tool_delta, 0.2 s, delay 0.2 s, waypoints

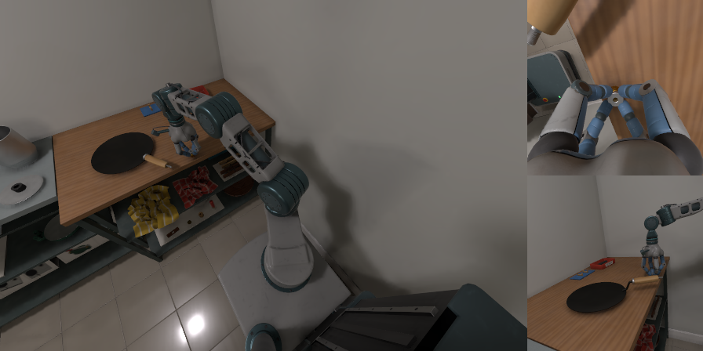R -338 629 598, 0 100 0, 42 0 91, 21, tips 0 -19 157, 20 0 157, 0 21 157, -20 0 157. Base. Camera 662, 0 81 59, 100 0 0

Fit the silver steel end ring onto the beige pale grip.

R498495475497509504485t500511495i483500492m500483492r517500491 B500500500
